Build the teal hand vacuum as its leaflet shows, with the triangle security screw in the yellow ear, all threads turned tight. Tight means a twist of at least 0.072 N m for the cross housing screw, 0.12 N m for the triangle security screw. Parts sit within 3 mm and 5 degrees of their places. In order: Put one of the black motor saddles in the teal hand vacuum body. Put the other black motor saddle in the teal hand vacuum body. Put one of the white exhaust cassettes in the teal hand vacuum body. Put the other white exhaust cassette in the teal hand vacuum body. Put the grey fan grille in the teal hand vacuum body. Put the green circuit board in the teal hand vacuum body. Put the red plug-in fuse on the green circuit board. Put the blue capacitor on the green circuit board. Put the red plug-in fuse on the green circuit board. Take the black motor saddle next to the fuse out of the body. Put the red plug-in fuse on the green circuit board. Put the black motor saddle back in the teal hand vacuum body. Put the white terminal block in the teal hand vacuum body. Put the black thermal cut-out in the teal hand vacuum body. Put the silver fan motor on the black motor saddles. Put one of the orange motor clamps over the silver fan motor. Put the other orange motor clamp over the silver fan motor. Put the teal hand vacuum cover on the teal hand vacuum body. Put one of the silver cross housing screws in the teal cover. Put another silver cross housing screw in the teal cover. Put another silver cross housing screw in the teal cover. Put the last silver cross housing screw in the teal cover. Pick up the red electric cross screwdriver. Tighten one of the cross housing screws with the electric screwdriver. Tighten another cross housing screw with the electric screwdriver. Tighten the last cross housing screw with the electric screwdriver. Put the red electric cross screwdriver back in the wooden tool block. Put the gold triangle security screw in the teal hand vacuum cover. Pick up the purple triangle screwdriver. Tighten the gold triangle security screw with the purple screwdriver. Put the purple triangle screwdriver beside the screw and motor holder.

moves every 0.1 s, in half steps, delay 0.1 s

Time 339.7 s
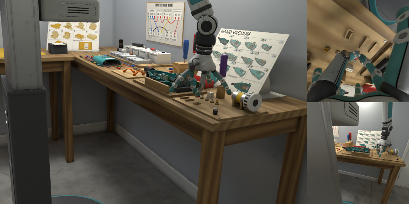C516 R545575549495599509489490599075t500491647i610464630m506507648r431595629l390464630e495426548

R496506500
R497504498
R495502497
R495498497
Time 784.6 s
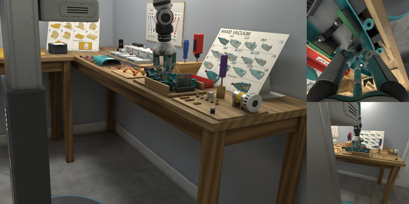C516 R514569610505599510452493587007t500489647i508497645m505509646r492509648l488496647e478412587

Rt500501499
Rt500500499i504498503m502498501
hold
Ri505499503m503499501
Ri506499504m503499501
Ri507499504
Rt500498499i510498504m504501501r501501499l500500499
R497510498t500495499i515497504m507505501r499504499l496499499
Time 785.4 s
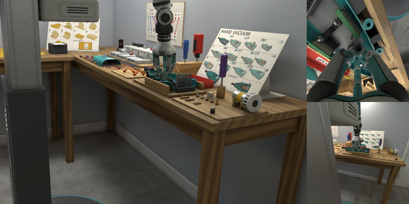C516 R514569610505599510452493587007t500488647i508497645m504508646r492509648l488496647e478412587

R498504499t500491500i520495505m510509502r497507499l493498500
R498498499t500490500i524494504m513513501r495509499l490497499
R498492499t500491500i526493504m514516501r494508500l490497500
R499486497500500504500i507498499m513516501l493498500
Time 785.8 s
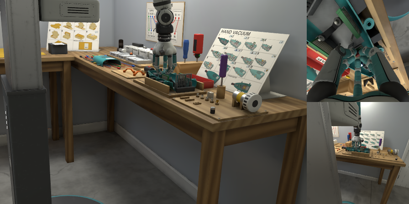C516 R514569610504599510452493587023t500478646i526492649m511513645r489516646l482494646e478411586

R501484498498498511500t500497500i497501498m510513501
R503486499499498513500i492502498m498501501
R503488499500498512500m494496501
R499494497499498506500m492494500
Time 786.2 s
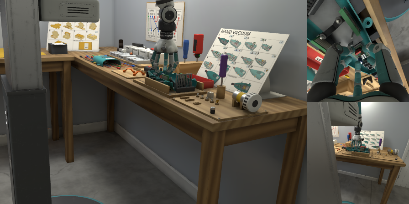C516 R514566610497600509452490587040t500474646i527492647m520526646r485520647l476492647e478411585

R499496497499498502500i498500500
Rt500501500i498500500m498498500
Rm500499500
R499500497
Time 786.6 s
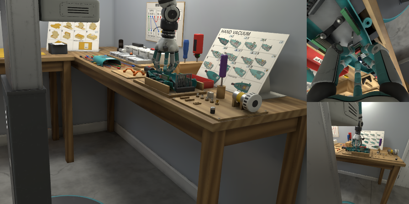C516 R514566610495599509451490586034t500475646i524492647m515521647r485520647l476492647e478411585

hold
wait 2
R498482508500502500500
R498464522498506499500
R498462546497510498500
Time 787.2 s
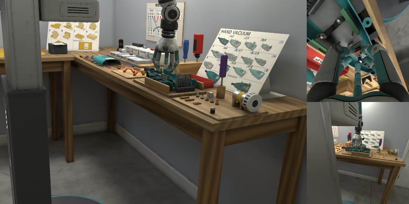C516 R514563611495600509452490587034t500475646i524492647m515521647r485520647l476492647e476409586

R497468569494514499500
R497476592492520498500
R499480608492524498500
R497484616491528495500
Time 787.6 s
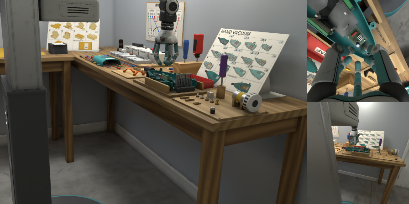C516 R514557628498600504463496593034t500475646i524492647m515521647r485520647l476492647e470409595

R498488618490532494500
R498494618491532495500
R497500611493528493500
R499504598494524494500
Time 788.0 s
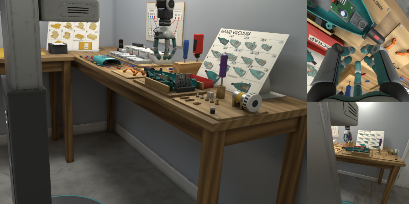C516 R514555654502600496485504599034t500475646i524492647m515521647r485520647l476492647e466417609

R499506586496520495500
R499512570498516496500
R499516556498512496500
R499518537499508497500
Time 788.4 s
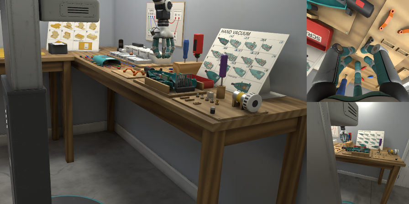C516 R514558672504600491499509600034t500475646i524492647m515521647r485520647l476492647e465428618

R499518521501504498500
R498512508501502498500
hold
R499498497500500500500
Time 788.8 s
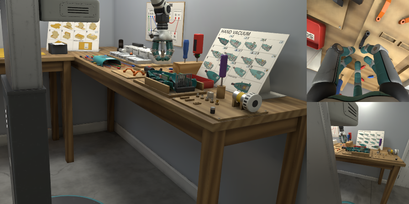C516 R514561677505599491502509600034t500475646i524492647m515521647r485520647l476492647e465431621

hold
hold
Rt500507500i511496500m496494500r493510500l489496500
Ri514496501r492512501l486496501
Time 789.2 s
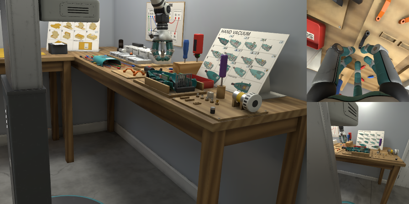C516 R514561677505599490502509600034t500475646i524492647m515521647r485520647l476492647e465432621

Ri522493505r487519505l478493505
Rt500502500i522493504r487519504l478493504
Ri522493502r486519502l478493502
Ri522493500r486519500l478493500
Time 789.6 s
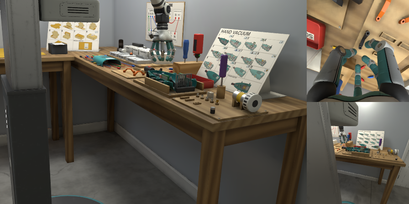C516 R514561677505599490502509600041t500482646i547485651m511515647r471540651l453485651e465432621

Ri522493498r486519498l478493498
Ri522493496r486519496l478493496
Ri522493494r486519494l478493494
Ri522493493r486519493l478493493
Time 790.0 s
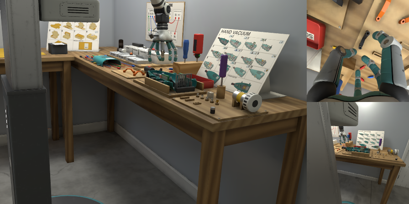C516 R514561677505599490502509600059t500482647i572477649m511515646r456561649l428477649e465432621

Ri521493491r487518491l479493491
Ri521493489r487518489l479493489
Ri520493488r488517487l481494488
Rr490513490l486495491
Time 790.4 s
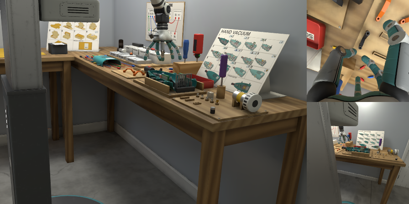C516 R514561677505599490502509600077t500482647i596469639m511515646r440583639l404469639e465432621

Ri510497494r493509493l490497494
Ri507498495r496505496l494498496
Rl494498496
R499500497l497499498
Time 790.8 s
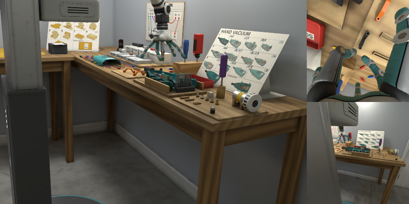C516 R514561677505599490502509600087t500482647i610464630m511515646r431594630l391465631e465432621

R498512496
R496528495
R498534496
R499532497
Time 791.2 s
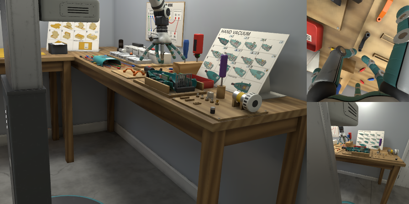C516 R513567677505599490502510600087t500482647i610464630m511515646r431595630l389464629e466435622

R499528497
R499524497
R498520496
R499516497
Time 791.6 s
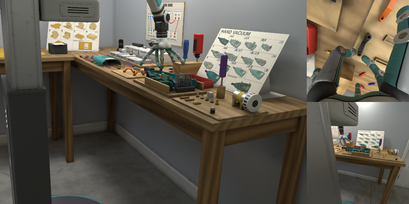C516 R513573677505599490502510600087t500482647i610464630m511515646r431595630l389464629e466439623

R499510497
R499508497
hold
R499500497
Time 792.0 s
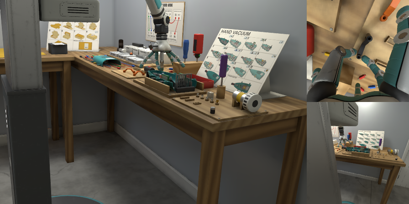C516 R513575677505599490502510600087t500482647i610464630m511515646r431595630l389464629e467441623

hold
hold
R499498497t500506500m497496500
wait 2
Rm498497500
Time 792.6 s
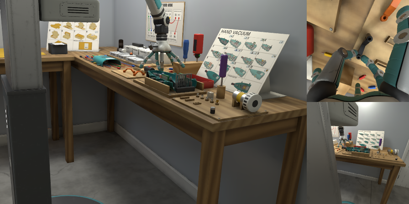C516 R513575677505599490502509600081t500487647i610464630m509512647r431595630l389464629e467441623

Rt500503500m497496500
Rt500504499
Rt500505499m497496499
Rt500505498m496494497
Rt500505497m497494496
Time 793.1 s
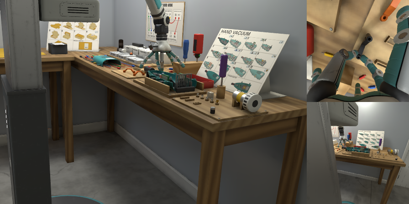C516 R513575677505599490502509600080t500488648i610464630m508512648r431595630l389464629e467441623

Rt500504496m498494497
hold
hold
R499480497
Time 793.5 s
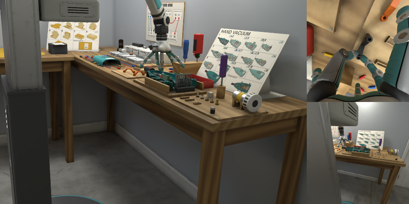C516 R513575677505599490502509600079t500488646i610464630m508512648r431595630l389464629e467441623

R500458493
R502444478
R506444459
R512448442
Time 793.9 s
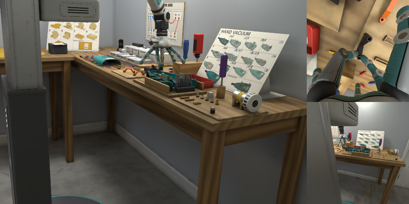C516 R514567674505599491502509600079t500489645i610464630m508512648r431595630l389464629e466431620

R515456430
R515464422
R514470420
R515476418
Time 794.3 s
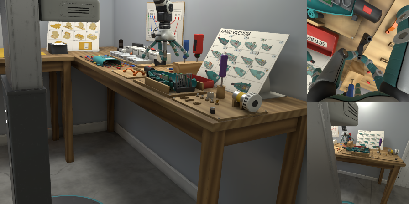C516 R517558659505599491502509600079t500489645i610464630m508512648r431595630l389464629e467420611

R516480416
R516484416
R516488416
R516490416
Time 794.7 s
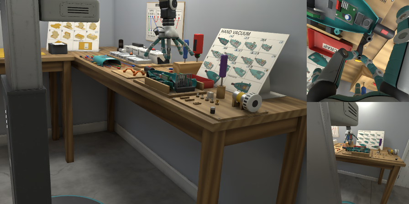C516 R521554641505599491502509600079t500489645i610464630m508512648r431595630l389464629e469413601

R515492415
R515496415
R516500416
R517502419
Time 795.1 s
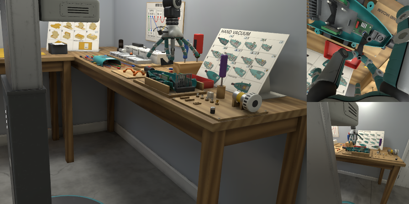C516 R524553623505599491502509600079t500489645i610464630m508512648r431595630l389464629e472409592

R514506424
R512512435
R509514447
R506516464
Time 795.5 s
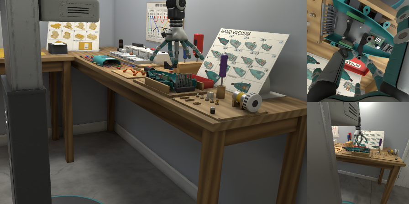C516 R528555608505599491502509600079t500489645i610464630m508512648r431595630l389464629e475408586

R502518478
R500512488
R500502496
hold
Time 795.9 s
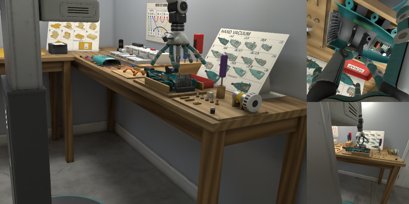C516 R529559604505599491502509600079t500489645i610464630m508512648r431595630l389464629e477410585

hold
R499500497507500504500
R500500496513500510500
R501500494515500514500
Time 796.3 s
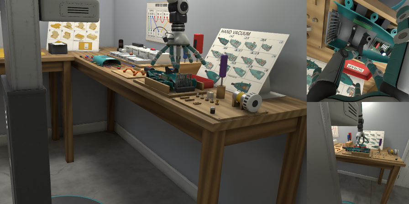C516 R529559604502600495502505600079t500489645i610464630m508512648r431595630l389464629e478410584

R501502494515502514500
R501502494516502512500
R500502496514500511500
R500498496509500508500
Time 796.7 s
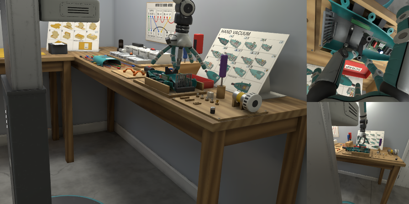C516 R529560603492600506502494600079t500489645i610464630m508512648r431595630l389464629e481412580

R499498497
hold
hold
hold
hold
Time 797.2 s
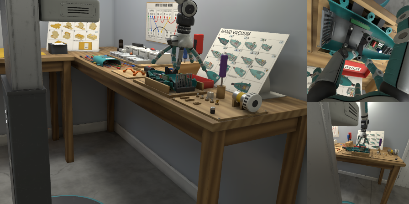C516 R529560603490599507503493600079t500489645i610464630m508512648r431595630l389464629e482412579

hold
R498498496
hold
hold
R498500499
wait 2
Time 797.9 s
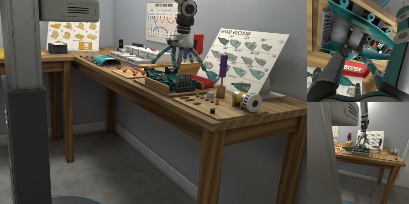C516 R529560603490599507503493600079t500489645i610464630m508512648r431595630l389464629e482412579

R498498499500502500500
R498500499
R498502499
R499504497
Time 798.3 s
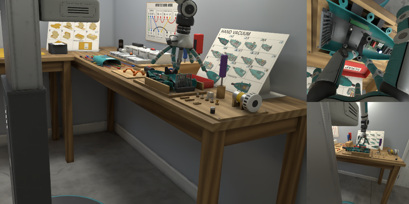C516 R528560603490599507504493600079t500489645i610464630m508512648r431595630l389464629e482412579

R499504497
R499504497
R498504499
R498506499
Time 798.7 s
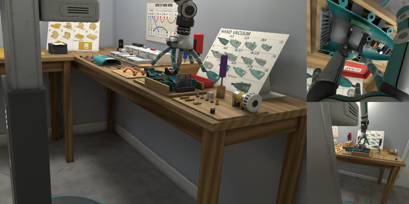C516 R529561603490599507504493600079t500489645i610464630m508512648r431595630l389464629e483413579

R498506499
R499506497
hold
hold
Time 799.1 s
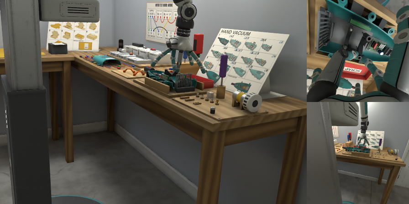C516 R528563603490599507504493600079t500489645i610464630m508512648r431595630l389464629e483414580

hold
R500506500499500502500
R500512500
R500518500
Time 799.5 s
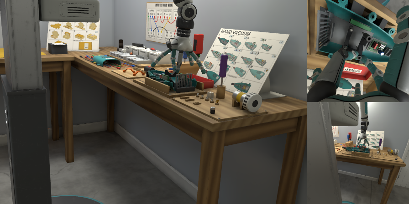C516 R529564603490599507504494600079t500489645i610464630m508512648r431595630l389464629e484416580

R498518499
R498518496
R498516496
R498514499
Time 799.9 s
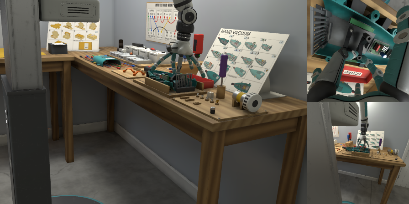C516 R529568603490599507504494600079t500489645i610464630m508512648r431595630l389464629e486419581

R500512500
R499510497
R499506497
R498502499
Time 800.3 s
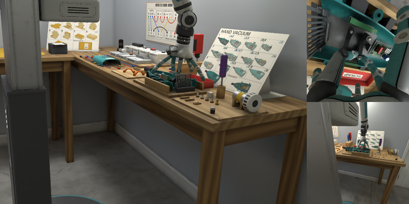C516 R529571603490599507504494600079t500489645i610464630m508512648r431595630l389464629e487420581

R498500499
hold
hold
Rt500495500m502502500
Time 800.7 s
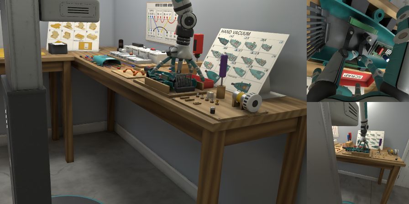C516 R529572603490599507504494600079t500489645i610464630m508512648r431595630l389464629e487421581

Rt500494499m503504500
Rt500494499
Rt500496500
Rt500498502m501500500
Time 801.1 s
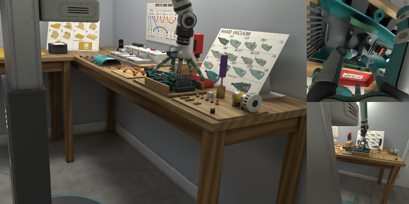C516 R529571603490599507504494600086t500483644i610464630m510515648r431595630l389464629e487421581

Rt500500502m500500499
hold
hold
Rm500500499
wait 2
R499492497
R499482497t500499500
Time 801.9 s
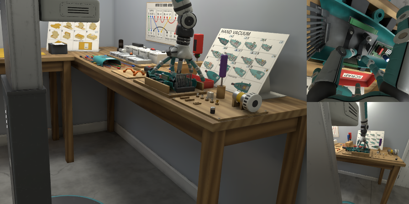C516 R529571603490599507504494600086t500482646i610464630m510515647r431595630l389464629e487420581

R498474499
R498468499
R498464499
R499464497
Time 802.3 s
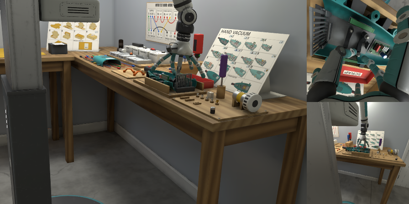C516 R529566603490599507504493600087t500481647i610464630m510515647r431595630l389464629e484416580

R499472497
R498480499
hold
R498496499
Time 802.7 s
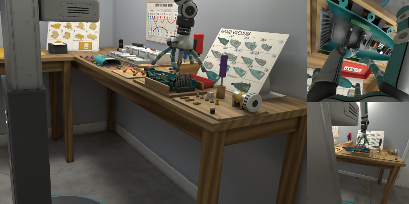C516 R529560603490599507504494600087t500481647i610464630m510515647r431595630l389464629e482413579

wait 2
Rt500497502m503503502r501499501
Rt500480506m513517506r504494506l499500500
Rt500454506i501500500m528538506r510486512
Rt500439500i499500501m536550500r514481515
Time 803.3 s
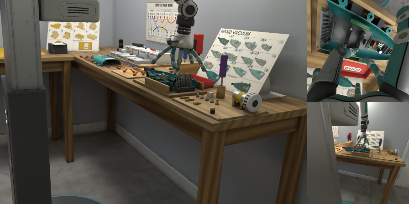C516 R529560603490599507504494600098t500471651i610464630m516522650r433592632l388464629e482413579

Rt500448494i499500502m532544494r513483512
R499498497t500469493i500500501m520528493
Ri501500500
Ri502499498
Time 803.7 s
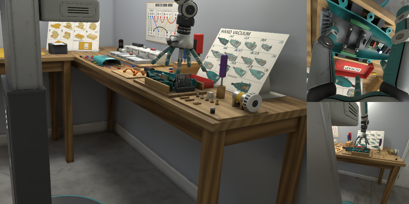C516 R529560603490599507504494600158t500412647i611464631m551570648r446574646l387464629e482413579

hold
hold
R499480497t500508500m498497500r503496501
R501460494501496498500t500512500m496494500r505493501
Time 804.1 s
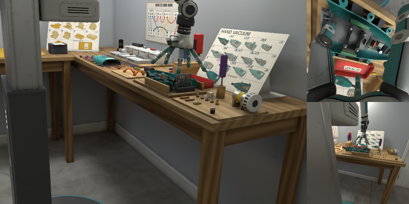C516 R529560603490599507504494600158t500410647i613463629m553573647r447573646l387464629e482412579

R513454475500488496500t500512500m494492500r506491501
R527460453497480493500t500509500m494492500r506491500
R541470434495468490500t500506500m494492499r506492499
R552482419492458486500t500505500m494492499r506492499
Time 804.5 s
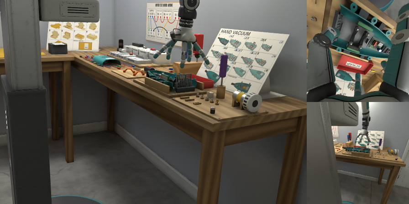C516 R533551597493600505492495600138t500424647i613463629m546563647r454563647l387464629e479407574

R557492411489452484500t500504500m494492500r506492500
R557502408486448484500t500505500m494492500r506492500
R555512411485448486500t500506500m494491500r507491500
R550522418485452486500t500507500m493491500r507491500
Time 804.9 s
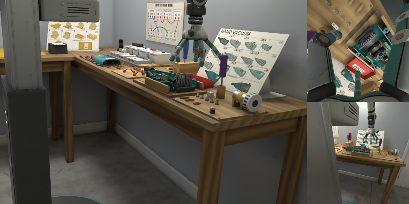C516 R546551577504600496456505590119t500430647i613463629m539554647r461553647l387464629e482408567

R543532430486458489500t500508500m493491500r507491500
R533538443489466491500t500508500m493490500r507490500
R523540458490474494500t500508500m493490500r507490500
R514540473491482495500t500508500m493490500r507490500
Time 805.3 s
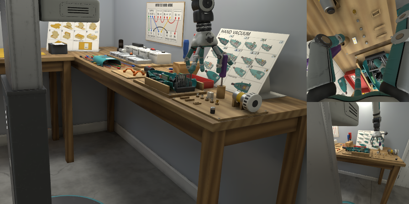C516 R555558563513599490433516572095t500440647i613463629m531543647r469543647l387464629e487414562

R508536486495488497500t500508500m493490500r507490500
R502528492497492498500t500509500m493490500r507490500
R499516497t500510500m493490500r507490500
R498502499499498497500t500511500m493490500r507490500
